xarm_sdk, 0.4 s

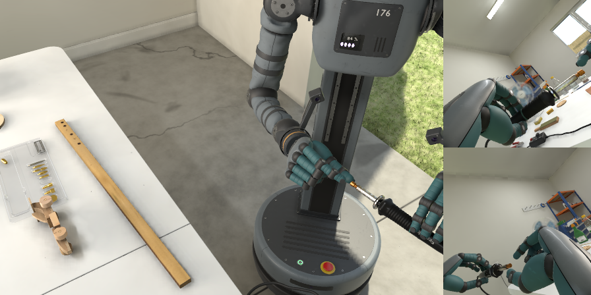R 489 -25 215, 61 79 -1, 66 -49 57, 10, tips 15 29 124, 15 65 125, 6 44 74, -10 40 66, -22 39 59. L 576 96 219, 69 -44 -57, -45 37 -82, 15, tips 15 -30 124, 21 -61 125, 4 -60 126, -12 -59 122, -28 -57 109. Camera 1064 -104 771, -73 -17 -67, -22 98 0
right.set_servo_cartesian([488.6, -24.6, 215.3, 91.4, -55.1, 141.3])
right.set_gripper_position(87)
right.move_thumb(14.9, 29.4, 124.0)
right.move_index(15.0, 64.5, 125.5)
right.move_middle(5.9, 43.8, 74.4)
right.move_ring(-10.0, 40.1, 65.9)
right.move_little(-21.7, 38.9, 59.4)
left.set_servo_cartesian([575.9, 95.5, 218.7, -125.1, 3.3, -124.6])
left.set_gripper_position(136)
left.move_thumb(14.6, -30.2, 124.1)
left.move_index(20.9, -60.7, 125.4)
left.move_middle(4.4, -60.4, 125.6)
left.move_ring(-12.4, -58.8, 121.6)
left.move_little(-27.7, -57.4, 109.3)

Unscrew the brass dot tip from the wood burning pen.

right.set_servo_cartesian([497.2, -12.4, 214.4, 90.5, -54.8, 141.8])
right.set_gripper_position(88)
right.move_thumb(15.0, 29.1, 124.0)
right.move_index(15.1, 63.4, 125.4)
right.move_middle(5.7, 43.9, 74.6)
right.move_ring(-10.0, 40.4, 65.3)
right.move_little(-21.0, 39.7, 58.5)
left.set_servo_cartesian([576.0, 96.4, 218.8, -125.1, 3.2, -124.6])
left.set_gripper_position(7)
left.move_thumb(15.8, -50.0, 117.4)
left.move_index(20.7, -50.2, 122.3)
left.move_middle(4.4, -54.9, 123.1)
left.move_ring(-12.3, -57.1, 121.1)
